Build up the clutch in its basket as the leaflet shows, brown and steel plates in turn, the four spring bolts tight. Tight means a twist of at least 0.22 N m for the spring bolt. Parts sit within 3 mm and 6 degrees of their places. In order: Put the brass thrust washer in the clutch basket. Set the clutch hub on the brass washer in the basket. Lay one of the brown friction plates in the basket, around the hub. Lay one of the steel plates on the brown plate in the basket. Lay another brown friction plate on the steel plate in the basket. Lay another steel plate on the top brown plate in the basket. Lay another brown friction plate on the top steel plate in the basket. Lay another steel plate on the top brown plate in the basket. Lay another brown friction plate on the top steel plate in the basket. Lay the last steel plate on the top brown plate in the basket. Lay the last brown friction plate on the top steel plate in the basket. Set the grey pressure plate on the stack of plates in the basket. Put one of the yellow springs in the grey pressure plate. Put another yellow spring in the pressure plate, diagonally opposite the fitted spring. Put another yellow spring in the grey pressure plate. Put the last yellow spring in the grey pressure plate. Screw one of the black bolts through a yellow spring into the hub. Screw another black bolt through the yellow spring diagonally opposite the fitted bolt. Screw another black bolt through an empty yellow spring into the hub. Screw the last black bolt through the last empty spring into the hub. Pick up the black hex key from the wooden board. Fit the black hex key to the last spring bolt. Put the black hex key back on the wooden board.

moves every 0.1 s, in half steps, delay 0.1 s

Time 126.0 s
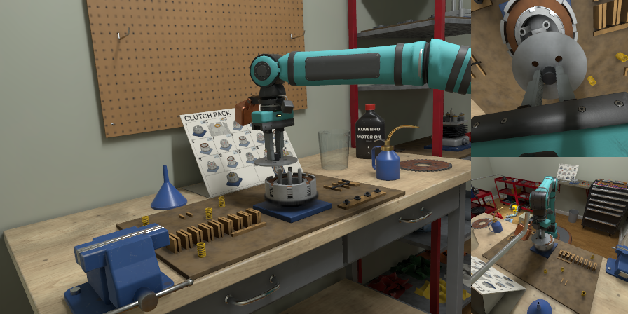C511 R523553507500600500418500442021

R532508471
hold
hold
hold
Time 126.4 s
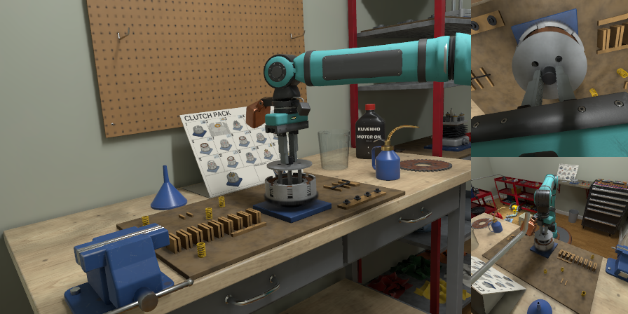C511 R528555502500600501419500441021

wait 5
R503498499
R500502500
R500506500
R500510500
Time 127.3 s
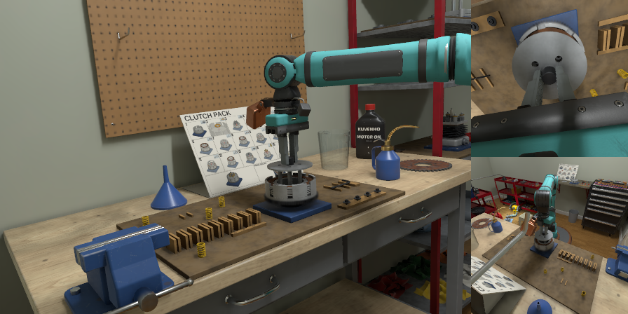C511 R528555502500600501419500441021

R503508499
R502506501
hold
R500500500
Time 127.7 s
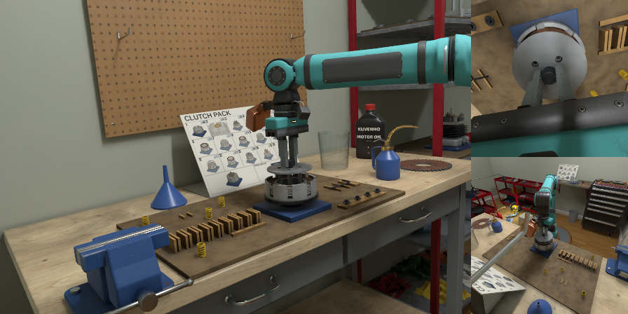C511 R528557502500600501419500441021

R501498496
hold
R505498496
R507500497
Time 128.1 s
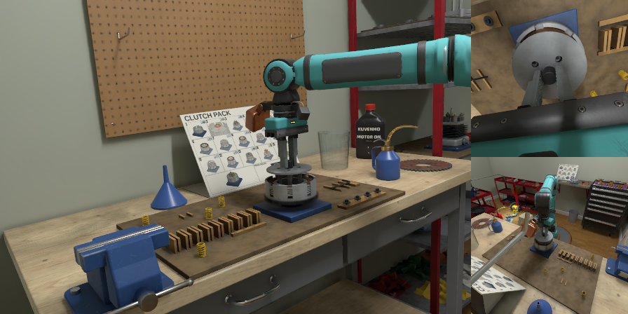C511 R527557502500600501419500441021

R507500500
R508500503
hold
R504500505
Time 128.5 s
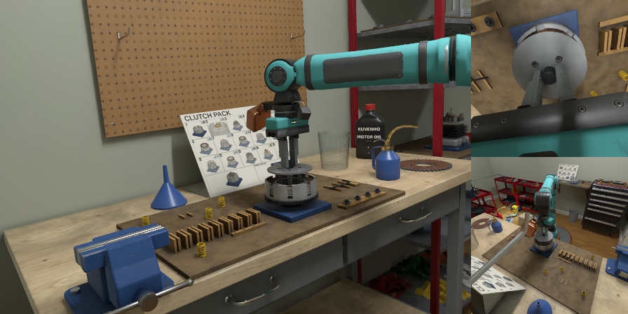C511 R528557502500600500419500441021

R501500503
R500502500
R501504498
R502508497
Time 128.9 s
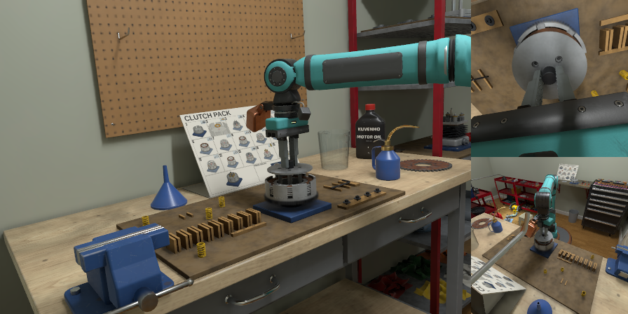C511 R528557502500600501419501441021

R501514498
R501516498
R500516500
R503510499
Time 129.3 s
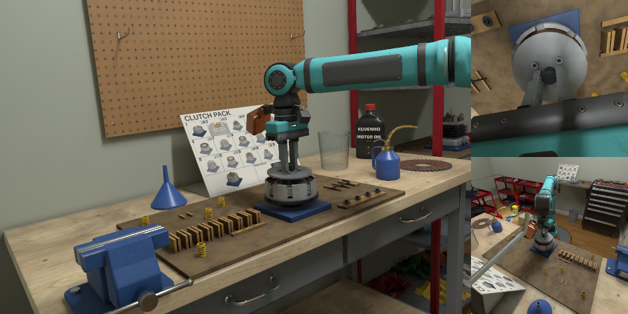C511 R528560502500600500419501441021

R503510499
R503510499
R503510499
R503510499
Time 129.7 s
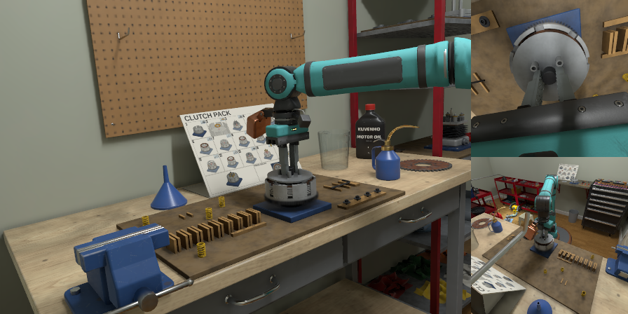C511 R528562502500600500419500441021

R503510499
R503510499
R503508499500500500510
R503504499500500500509
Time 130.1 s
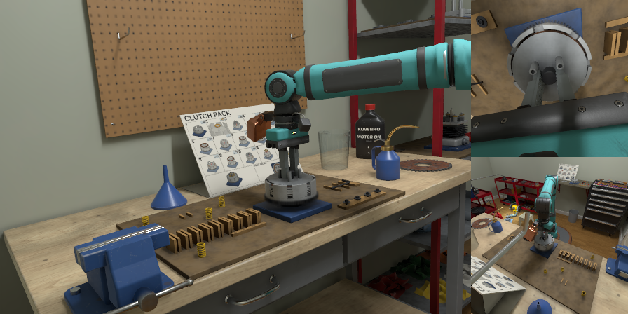C511 R528564502500600501419500441022

hold
hold
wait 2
R503474499
R499450502
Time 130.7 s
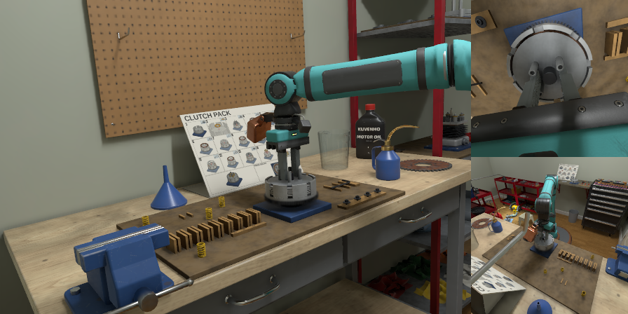C511 R528565502500600500419501441030

R483426508499504502500
R458420516500506500500
R422442530500512500500
R392472539500516500500
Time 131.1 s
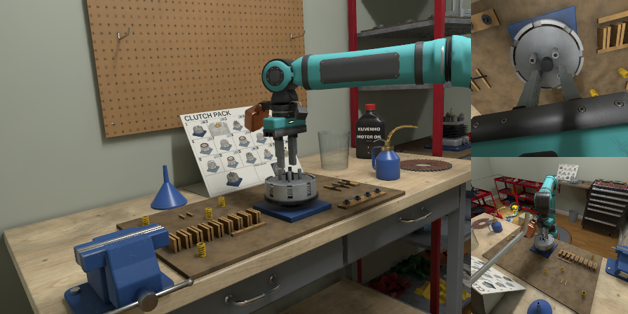C511 R524553503500600500418500443030

R378510546500520500500
R375538547500520500500
R379560545499520502500
R383572542499518502500
